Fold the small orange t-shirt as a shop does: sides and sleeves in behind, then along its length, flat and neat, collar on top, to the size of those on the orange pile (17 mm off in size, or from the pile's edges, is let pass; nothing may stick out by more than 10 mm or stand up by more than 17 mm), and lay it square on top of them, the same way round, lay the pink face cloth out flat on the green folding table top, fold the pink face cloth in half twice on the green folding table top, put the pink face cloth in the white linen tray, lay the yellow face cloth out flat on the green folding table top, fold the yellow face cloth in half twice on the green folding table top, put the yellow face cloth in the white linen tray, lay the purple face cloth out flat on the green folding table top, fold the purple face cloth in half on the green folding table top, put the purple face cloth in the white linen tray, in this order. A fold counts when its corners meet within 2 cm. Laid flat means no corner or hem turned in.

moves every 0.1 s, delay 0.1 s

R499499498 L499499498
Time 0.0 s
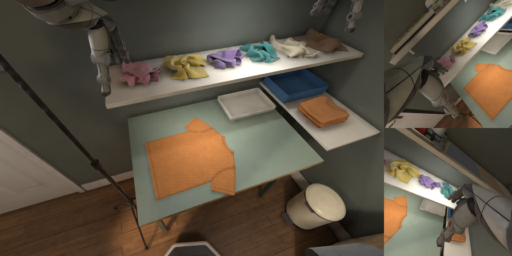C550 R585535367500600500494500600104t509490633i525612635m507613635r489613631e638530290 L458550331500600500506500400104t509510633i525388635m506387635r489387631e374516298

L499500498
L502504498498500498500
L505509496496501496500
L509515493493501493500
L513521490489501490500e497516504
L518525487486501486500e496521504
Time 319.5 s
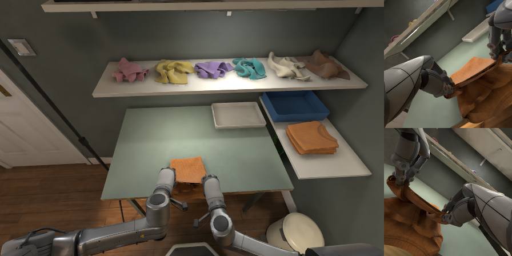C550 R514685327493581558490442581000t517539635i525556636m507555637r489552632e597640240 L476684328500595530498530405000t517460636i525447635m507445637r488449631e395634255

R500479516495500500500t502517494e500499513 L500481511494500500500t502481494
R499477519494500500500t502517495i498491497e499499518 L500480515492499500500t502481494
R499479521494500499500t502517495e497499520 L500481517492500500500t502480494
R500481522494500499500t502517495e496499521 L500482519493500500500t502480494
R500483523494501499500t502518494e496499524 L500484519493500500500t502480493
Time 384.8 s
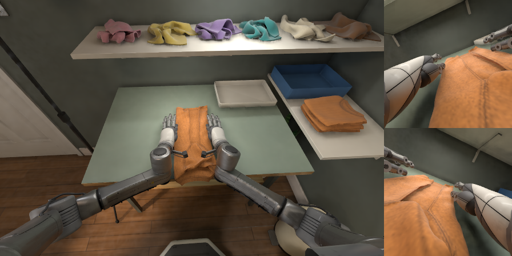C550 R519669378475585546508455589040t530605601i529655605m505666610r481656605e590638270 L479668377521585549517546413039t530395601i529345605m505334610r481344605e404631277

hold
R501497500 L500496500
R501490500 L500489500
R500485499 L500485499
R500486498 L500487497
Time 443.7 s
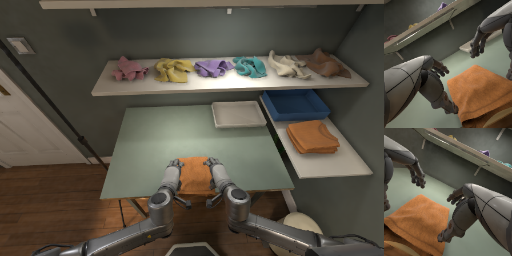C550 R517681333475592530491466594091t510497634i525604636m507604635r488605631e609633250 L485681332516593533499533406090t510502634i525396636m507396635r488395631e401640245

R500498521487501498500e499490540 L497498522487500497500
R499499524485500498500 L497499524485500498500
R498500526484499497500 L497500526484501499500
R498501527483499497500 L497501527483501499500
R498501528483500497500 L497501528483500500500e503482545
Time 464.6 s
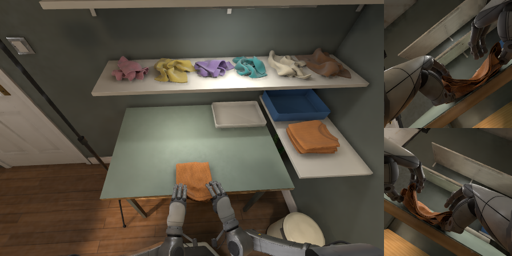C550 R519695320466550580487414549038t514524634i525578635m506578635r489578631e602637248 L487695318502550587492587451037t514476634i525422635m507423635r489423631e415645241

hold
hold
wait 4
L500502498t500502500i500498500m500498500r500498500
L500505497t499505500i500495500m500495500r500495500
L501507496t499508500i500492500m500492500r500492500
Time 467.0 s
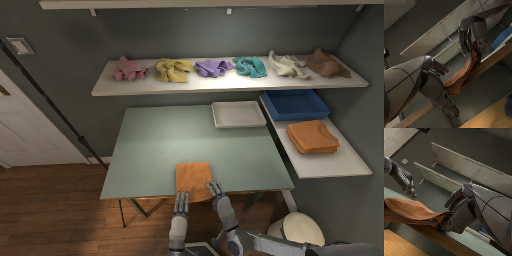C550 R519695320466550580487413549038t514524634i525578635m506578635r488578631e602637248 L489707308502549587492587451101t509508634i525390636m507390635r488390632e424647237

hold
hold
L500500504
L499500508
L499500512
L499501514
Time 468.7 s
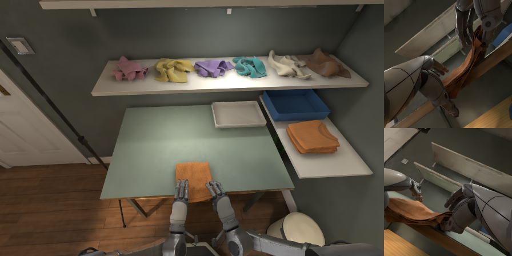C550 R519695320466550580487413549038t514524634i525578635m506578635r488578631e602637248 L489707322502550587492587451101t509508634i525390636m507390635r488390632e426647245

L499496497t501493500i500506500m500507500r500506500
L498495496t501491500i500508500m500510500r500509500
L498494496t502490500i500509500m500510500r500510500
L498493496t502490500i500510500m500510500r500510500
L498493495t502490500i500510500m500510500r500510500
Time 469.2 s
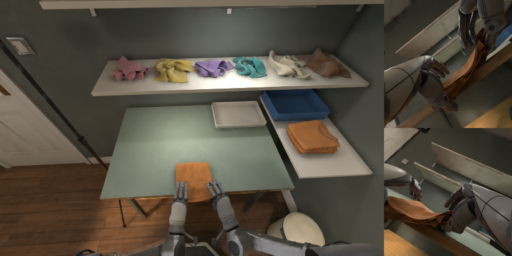C550 R519695320466550580487413549038t514524634i525578635m506578635r488578631e602637248 L488705321502550587492587451078t511496634i525401636m507402635r488401632e424647244

L498494494t502490500i500510500m500511500r500511500
R500500499 L499494494t502490500i500509500m500511500r500511500
R500501498 L499494494t502490500i500510500m500510500r500511500
L499495494t500497500i500505500m500505500r500505500
R499500499 L499494494t500498500i500505499m500503500r500503500
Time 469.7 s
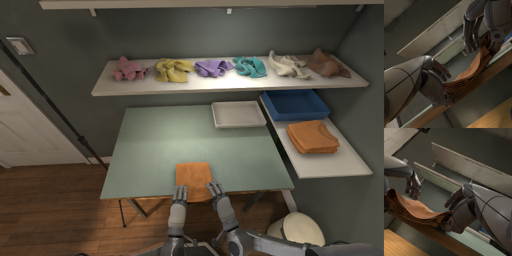C550 R519696320466550580487413549038t514524634i525578635m506578635r488578631e602637248 L488702318502550587492587451049t513482634i525416636m507418635r488417632e420646242

R499501499 L499493494t500501500i500502499m500501500r500502500
L499493496t500497500i500504500m500502500r500505500e495499501
R500500498 L499493498t500499500i500501500m500501500r500501500
L499494499i500499500
R500500499 L499494499t500498500i500499500
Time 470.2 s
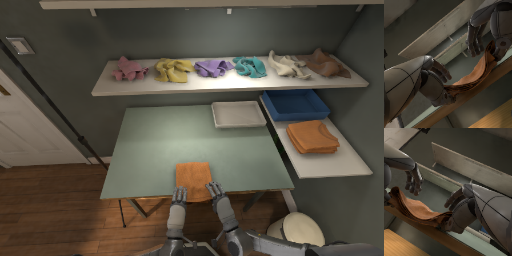C550 R519696319466550580487413549038t514524634i525578635m506578635r488578631e602638248 L487699316502550587492587451042t514479634i525421635m507421635r489422632e417646241

R500500499 L500495499
L500496500
hold
hold
hold
R500499498504500501500 L499499498504500500500
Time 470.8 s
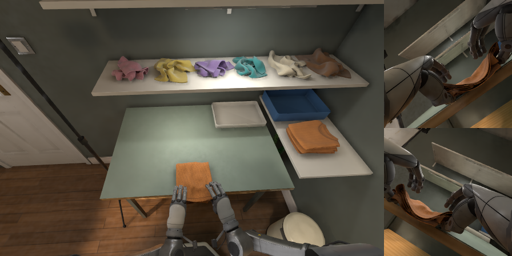C550 R519696319466550580487413549038t514524634i525578635m506578635r488578631e601638248 L487697316502550587492587451041t514478634i525420635m507421635r488421632e416645241

R500500497508500502500 L499499497508500499500
R500500497509500502500 L499499497509500498500
R500499497508500502500 L500499497508500499500
R500499498505500501500 L500499498505500499500
hold
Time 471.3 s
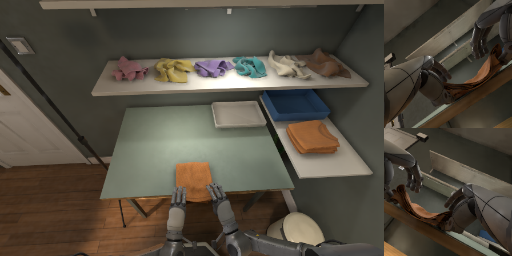C550 R520696318464539585490408538038t514524634i525578635m506578635r488579631e597640249 L487696315503539592493592462041t514478634i525420635m507421635r488421632e420646242

R499499499
L500499499
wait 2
R500501498t501504500i500497500m500496500r500496500 L499501499t501497500i500503500m500504500r500504500
R501503498t501506500i500495500m500495500r500495500 L498502498t501495500i500505500m500505500r500506500
R501503498m500495500r500495500 L498503497i500505500m500505500r500506500
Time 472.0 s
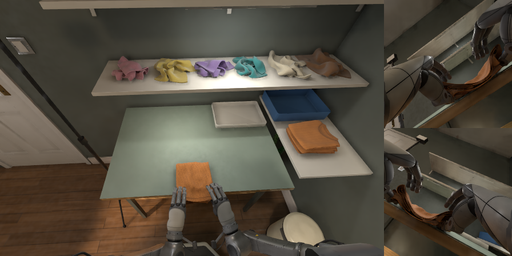C550 R520696318464537586490407536038t514524634i525578635m506578635r488578631e596640249 L487696315503537593494593463040t514478634i525420635m507421635r488421632e421646243

R501503498t501505500i500495500m500495500r500495500 L498503497t501496500i500505500m500505500r500506500
R502503498t501504500i500495500m500495500r500495500 L499503498t501496500i500505500m500505500r500506500
R502503498t501504500i500495500m500495500r500495500 L499503498t501496500i500505500m500505500r500506500
R502503498t501504500i500495500m500495500r500495500 L498503498t501496500i500505500m500505500r500506500
R501503499t501504500i500495500m500495500r500495500 L498503497t501496500i500505500m500505500r500506500
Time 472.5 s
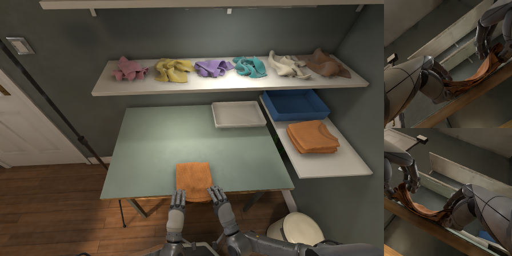C550 R521698318464537586490407536021t516532634i525569635m506568635r489569631e596640249 L486699315503537593494593463024t515470634i525430635m507431635r489432632e422646242

Rt501505500i500495500m500495500r500495500 Lt501496500i500505500m500505500r500506500
R500499499t501505500i500495500m500495500r500495500 Lt501496500i500505500m500505500r500506500
Rt501505500i500495500m500494500r500495500 Lt501496500i500505500m500506500r500506500
Rt501505500i500494500m500494500r500495500 Lt501496500i500506500m500506500r500506499
Rt501506500i500494500m500494500r500495500 Lt501495500i500506500m500506500r500506499
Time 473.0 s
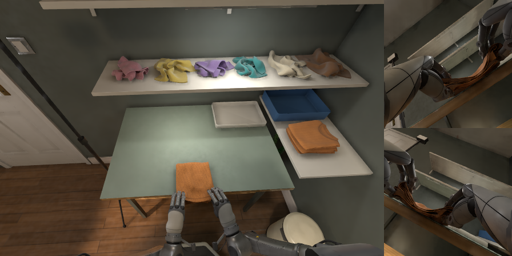C550 R521699317464537586490407536008t516538635i525563636m506562636r489562631e595640249 L486699314503537593494593463012t516465634i525437636m507438636r489440632e422646242

Rt501507500i500493500m500493499r500495500 Lt501495500i500506500m500506499r500505500
Rt501503499i500492499m500492499r500494500 Lt501494500i500507499m500507499
Rt501509498i499495499m500495498r500495500 Lt501497499i499508498m500507498
Rt502516495i498492497m500493496 Lt501490498i498506498m499505498
Rt503523494i497491497m500493496 Lt502483495i498508497m499506496
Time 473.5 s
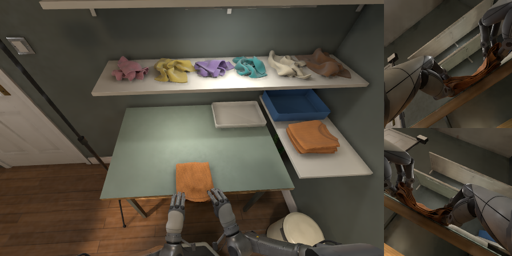C550 R521699317464537586490407536004t516536636i526555636m506556638r489553632e595640249 L486699314503537593494593463005t516465636i526444636m507443637r489448632e422646242

Rt503524493i497490496m500491496 Lt503478493i497510496m499507496
Rt503523493 Lt502480494
Rt503523492i498488495 Lt502480494
Rt503522493i498488496m498490495 Lt502481494i498511496
Rt503522493 Lt502481494
Rt503522493 Lt502481494
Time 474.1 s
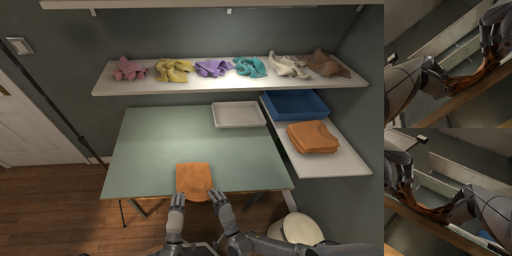C550 R521699317464537586490407536002t516539636i526556636m508558638r489552632e595640249 L486699314503537593494593463003t516463635i525443636m507443637r489448632e422646242

Rt503523493 Lt502481494
Rt503523492 L499499500t502481494
R500494501498500500500t503523492 L499494501498500500500t502481494m499509496
R500488503495500500500t503523492 L499488502495500500500t502481494
R499483504492500499500t503523493 L498483504492500499500t502481494
R499480505490500499500t503523493e523489492 L498479506490500499500t502480494
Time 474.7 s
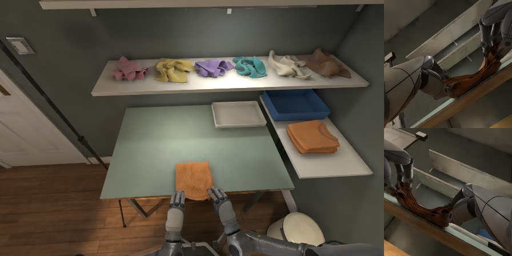C550 R521696319465542584490410542002t516539636i526556636m507558638r489551632e598639248 L486696315503543590494590458003t516463635i525444636m507443637r489448632e418646241

R499478506490500499500t503523492 L498477507490500499500t502480494
R499478507490500499500t503523492 L498478507490500499500t502480494
R499479508490500499500t503523492m499489495 L498479508490500499500t502480494
R500480509490500499500t503523492 L498479509491500499500t502480494
R500480509490500499500t503523492 L499480509491500499500t502480493
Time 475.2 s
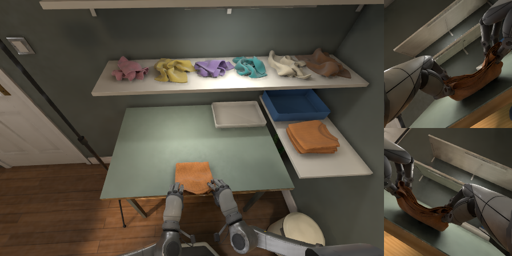C550 R521687322466558574488419557002t516539636i526556636m506558638r489551632e609633245 L485687319503559581496581441003t516463636i525444636m507443637r489448632e407643239

R499480509490500500500t503523492 L498480509490500499500t502480493
R499480510490500500500t503523492 L498480509490500498500t502480493
R499480511490500499500t503524492 L498481510490500498500t502480494e494497503
R498480511490500499500t503524492 L498481511490500499500t502480494e496498505
R498480511490500499500t503524492 L498480512490500499500t502480494e499499505
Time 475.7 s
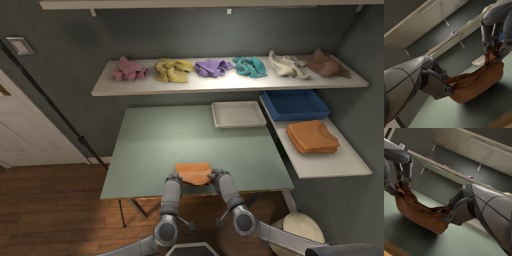C550 R521677328467572561487433573002t516538636i526555636m506557638r489551632e614630243 L484677324505573568497568427003t516463636i525444636m507443637r489448632e402641238

R499480513490500499500t503524492 L498480513490499499500t502479493e501500507
R499480515490500499500t503524492 L498480515489499499500t502479493e502500512
R498480517489501498500t503524492 L498480516489500499500t502479493
R497481518488501498500t503524492 L497480516489500499500t502479493
R497481517489500498500t503524492 L497480516489499499500t502479493
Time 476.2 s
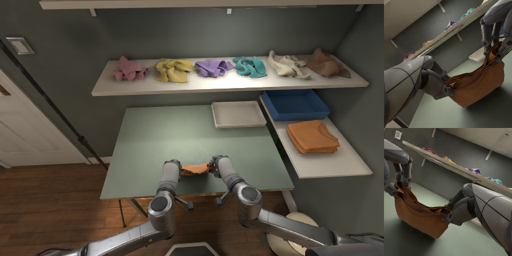C550 R520666336468585543486451586002t516538636i526555636m506557638r489551632e616628250 L483666333507587549499549413003t516463636i525444636m507443637r489448632e402640244

R498480514490500499500t503524492 L497479515489499499500t502479493
R498478511490500499500t503524492e505484536 L498478512490500499500t502479493e502495525
R497477508491500499500t503524492e504484534 L498477509492501500500t502479493e501494525
R496477504492501499500t503524492e501487528 L496477506493501501500t502479493e501495522
R496476502493501499500t503524492e500489525 L495476503494500501500t502479493e501495520
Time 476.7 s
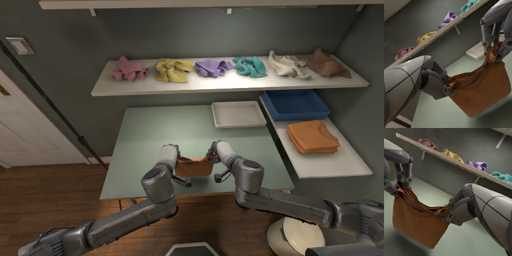C550 R518655342469592526485469594002t516538636i526555636m506557638r489551632e618621268 L482655339508594532499532405003t516463636i525444636m507443637r489448632e403639255

R494475500494501500500t503524492e498489524 L494475502494500501500t502479493
R492474500495501500500t503524492 L492474502494501501500t502479493
R491473500495500500500t503524492 L491473501495501501500t502479493
R489472500495500500500t503524492 L489472501495500501500t502479493
R488471500495501500500t503524492 L488471501495500501500t502479493
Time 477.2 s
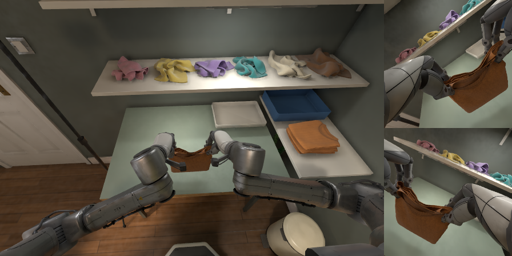C550 R515642342469594516486479597002t516538636i526555636m506557637r489551632e617616281 L478642340507597522497522402003t516464636i525444636m507443637r489448632e403635265

R487471499496501500500t503524492 L487471501496501501500t502479493e495488521
R487473499497501500500t503524492 L488473500497501501500t502479493
R488476499497501500500t503524492e487492523 L489476499498500501500t502479493
R491481498t503524492e490493519 L491480499499500501500t502479493
R494485498t503524492e492495513 L494486499499501502500t502479493
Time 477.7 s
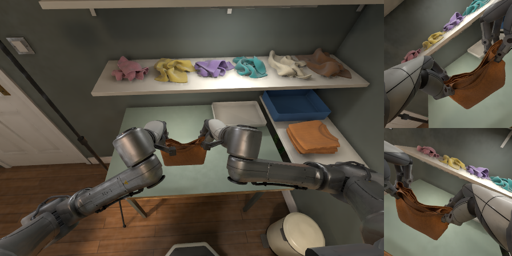C550 R508628342469595510488486598002t516538636i526555636m506557637r489551632e610612293 L472628340506599516496516401003t516464636i525444636m507443637r489448632e402630274

R497491499t503524492e496497507 L497492499t502479493
R499497499t503524492e499499503 Lt502479493
Rt503524492e500500501 L500499498t502479493
Rt503524492 Lt502479493
R500499499500501501500t503524492 Lt502479493
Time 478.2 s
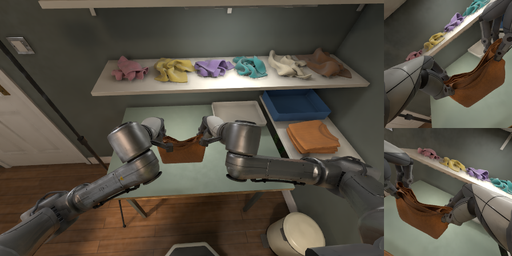C550 R507625342469595510488486598002t516538636i526555636m506557637r489551632e608611296 L471625340505599515495515401003t516464636i525444636m507443637r489448632e401629277

Rt503524492 Lt502479493
R499499499500500500500t503524492 Lt502479493
Rt503524492 Lt502479493 B501500498
Rt503524492 Lt502479493 B506497490
Rt503524492 Lt502479493 B514491476
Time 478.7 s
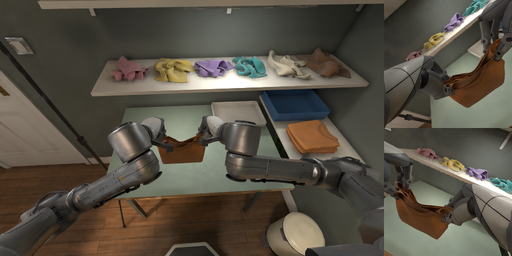C550 R507625342469594510489486598002t516538636i526555636m506557637r489551632e608611296 L471625340505599515495515401003t516464636i525444636m507443637r489448632e401629277

Rt503524492 Lt502479493 B522486461
Rt503524492 Lt502479493 B529481449
Rt503524492 Lt502479493 B534477440
Rt503524492 Lt502479493 B537475433
Rt503524492 Lt502479493 B539474430
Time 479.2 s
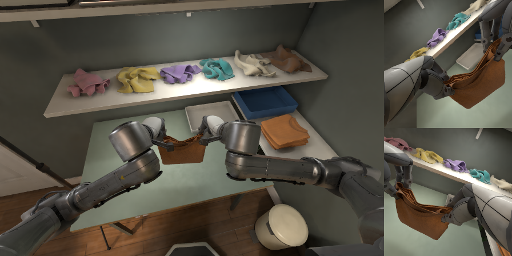C550 R507625343469594510489486598002t516538636i526555636m506557638r489551632e605611297 L471625340505599515495515401003t516463636i525444636m507444637r489448632e399629272

Rt503524492 Lt502479493 B539474431
Rt503524492 Lt502479493 B536475435
R501499498t503524492 Lt502479493 B532479443
Rt503524492 Lt502479493 B526483453
Rt503524492 Lt502479493 B519488467
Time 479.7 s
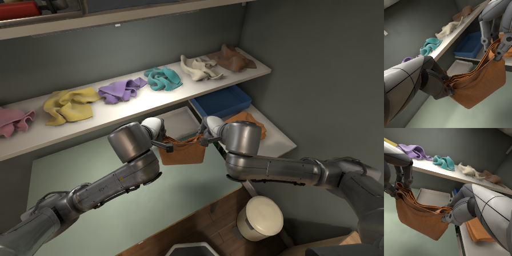C550 R507625342468594510489486598001t516538636i526555636m506557637r489551632e605611295 L470625339504599515495515401003t516463636i525444636m507444637r489448632e399629272

Rt503524492 Lt502480493 B510494482
R496498496t503524492 Lt502480493
Rt503523492 Lt502480493 B500500499
Rt503523492 L498499498500500499500t502479493 B501499499
Rt503523492 Lt502479494 B502498497
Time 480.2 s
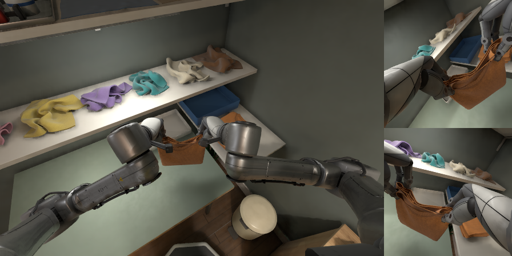C550 R507625342468594510489486598001t516538636i526555636m506556637r489551632e608612296 L470625340505599515495515401003t516463635i525444636m507444637r489448632e401629276

Rt503523492 Lt502479494 B503498495
Rt503523492 Lt502479493 B504498493
Rt503523493 Lt502479493 B505497492
Rt503523493 Lt502479493i497511496 B506497491
Rt503523492 Lt502480493 B506497490
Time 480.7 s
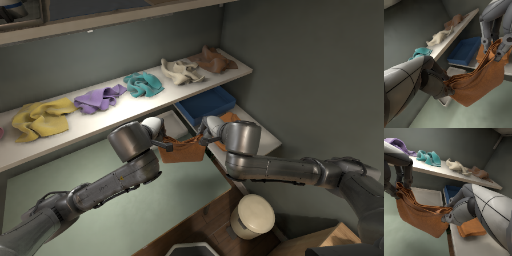C550 R507625342469594510489486598001t516538636i526555636m506556637r489551632e608611296 L471625340505599515495515401003t516463636i525444636m507444637r489448632e401629276

Rt503523492 Lt502480493 B506496489
Rt503523492 Lt503479493 B507496488
Rt503523492 Lt503479493 B508496487
Rt503523492 Lt503479493 B508495486
Rt503523492 Lt503479493 B508495486
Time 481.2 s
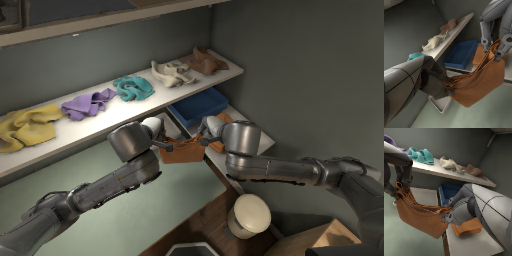C550 R507625342469594510489486598001t516538636i526555636m506556637r489551632e607611296 L471625340505599515495515401003t516464636i524445636m507444637r489448632e401629276

Rt503523492 Lt503479493 B508495485
Rt503523493 Lt503479493 B509494485
Rt503523493 Lt503479493 B509494484
Rt503523492 Lt503479493 B509495484
Rt503523492 Lt503479493 B509495484
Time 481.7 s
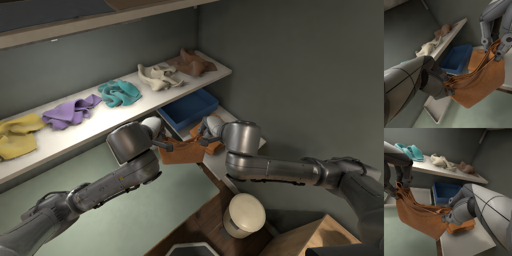C550 R507625342469594510489486598001t516538636i526555636m506557638r489551632e607611296 L471625340505599515495515401003t516464636i524445636m507444637r489448632e401629275

Rt503523492 Lt503479493 B509494485
Rt503523492 Lt503479493 B509494485
Rt503523492 Lt503479493 B509495485
Rt503523492 Lt503479493 B509495485
Rt503523492 Lt503479493 B508495485
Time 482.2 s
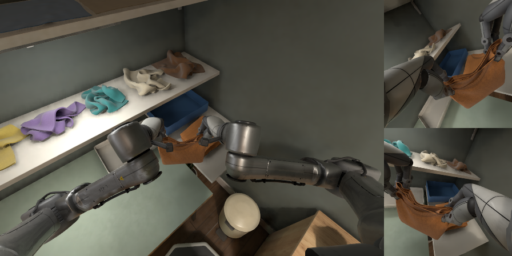C550 R507625342468594510489486598001t516539636i526555636m506557638r489551632e607611296 L471625340505599515495515401003t516464636i524445636m507444637r489448632e401629276

Rt503523492 Lt503479493 B508495486
Rt503523492 Lt503479493 B507496487
Rt503523492 Lt503479493 B507496488
Rt503523492 Lt503479493 B506496489
Rt503523492 Lt503479493 B506496490
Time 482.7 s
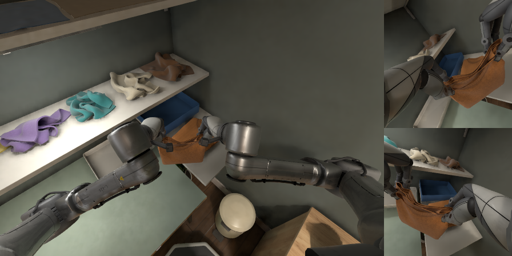C550 R507625342469594510489486598001t516539636i526555636m506556638r489551632e608611296 L471625340505599515495515401003t516464636i524445636m507444637r489448632e401629276

Rt503523493 Lt503479493 B505497491
Rt503523493 Lt503479493 B504498493
Rt503523492 Lt503479493 B504498494
Rt503523492 Lt503479493 B503498495
Rt503523492 Lt503479493 B502499496
